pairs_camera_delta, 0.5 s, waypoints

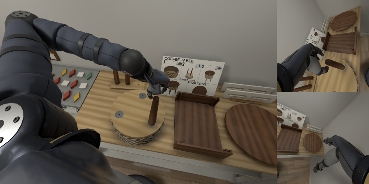R 478 76 183, 0 62 78, 60 -62 49, 96, tips 15 -12 123, 21 106 124, 4 106 125, -13 107 122, -28 104 102. L 78 8 548, -1 62 78, -87 39 -31, 28, tips 15 -17 124, 15 -76 125, 7 -44 74, -10 -40 66, -21 -39 60. Base. Head 37 52. Camera 1641, 0 -62 -78

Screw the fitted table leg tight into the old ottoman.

R: position x=+0 y=+0 z=+1 rotation rx=+0.0 ry=-0.1 rz=+0.0 thumb thumb_x=+0 thumb_y=+0 thumb_z=+0 | L: position x=+0 y=+12 z=+3 rotation rx=+0.3 ry=-7.4 rz=-9.8 grip=-1 thumb thumb_x=+0 thumb_y=+0 thumb_z=+0 index index_x=+0 index_y=+0 index_z=+0 middle middle_x=+0 middle_y=+0 middle_z=+0 ring ring_x=+0 ring_y=+0 ring_z=+0 little little_x=+0 little_y=+0 little_z=+0 | base forward=+0 left=+0 turn_left=+0.0 | head pan=-0.1 tilt=+0.0
